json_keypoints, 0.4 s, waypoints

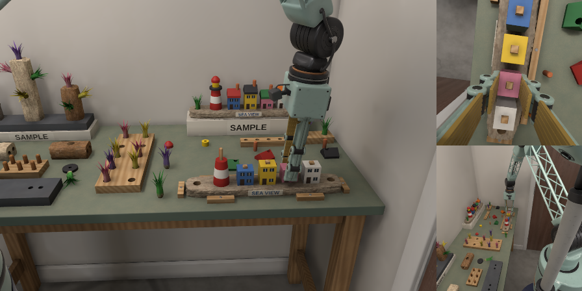R 771 -189 66, -6 6 -100, 73 69 0, 35. Base. Camera 55 -567 544, 67 58 -46, 66 -76 -1
{"arm": {"points": [778.0, -196.5, 185.1, 751.1, -207.9, 65.5, 791.0, -170.2, 65.5]}, "base": [0.0, 0.0, 0.000]}

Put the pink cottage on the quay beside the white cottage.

{"arm": {"points": [777.9, -196.5, 179.1, 763.7, -195.9, 59.5, 778.3, -182.2, 59.5]}, "base": [-0.1, 0.0, 0.000]}
